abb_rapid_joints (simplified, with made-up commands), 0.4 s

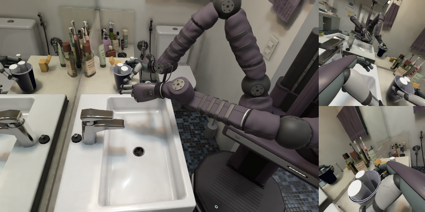R joints 65 12 2 121 19 -40 50, 280 -780 107, 71 -47 -52, -55 -84 0, 84, tips 14 -6 140, 21 94 140, 4 94 140, -13 89 136, -28 91 121. L joints -35 88 51 68 -127 20 133, 371 -612 171, -41 -74 -53, -88 48 0, 104, tips 15 17 140, 24 -102 140, 6 -102 140, -9 -33 70, -22 -32 62. Torso joints 472. Camera 920 -122 741, -62 -40 -68, -61 78 10
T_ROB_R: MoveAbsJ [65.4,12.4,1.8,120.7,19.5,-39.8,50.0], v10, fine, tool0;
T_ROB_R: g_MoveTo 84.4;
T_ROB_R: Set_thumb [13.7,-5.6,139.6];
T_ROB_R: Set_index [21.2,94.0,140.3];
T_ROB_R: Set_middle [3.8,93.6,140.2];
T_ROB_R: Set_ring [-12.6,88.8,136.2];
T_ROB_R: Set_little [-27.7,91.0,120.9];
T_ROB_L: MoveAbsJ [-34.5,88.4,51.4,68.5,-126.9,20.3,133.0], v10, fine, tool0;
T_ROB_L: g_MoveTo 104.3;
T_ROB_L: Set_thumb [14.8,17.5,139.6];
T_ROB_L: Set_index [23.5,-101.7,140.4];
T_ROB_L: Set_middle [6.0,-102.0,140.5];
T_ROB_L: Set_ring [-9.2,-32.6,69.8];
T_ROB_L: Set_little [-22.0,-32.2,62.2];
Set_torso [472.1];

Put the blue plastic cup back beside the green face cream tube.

T_ROB_R: MoveAbsJ [59.4,22.8,-0.6,95.6,50.8,-34.4,25.3], v300, fine, tool0;
T_ROB_R: g_MoveTo 69.5;
T_ROB_R: Set_thumb [15.0,5.8,140.4];
T_ROB_R: Set_index [21.0,85.4,140.3];
T_ROB_R: Set_middle [4.0,89.0,139.9];
T_ROB_R: Set_ring [-12.6,88.5,136.2];
T_ROB_R: Set_little [-27.7,90.6,120.9];
T_ROB_L: MoveAbsJ [-34.5,88.4,51.5,68.6,-127.0,20.3,133.1], v10, fine, tool0;
T_ROB_L: g_MoveTo 104.9;
T_ROB_L: Set_thumb [14.8,17.6,139.6];
T_ROB_L: Set_index [23.5,-102.5,140.4];
T_ROB_L: Set_middle [5.9,-101.9,140.5];
T_ROB_L: Set_ring [-9.2,-32.6,69.9];
T_ROB_L: Set_little [-22.1,-32.3,62.0];
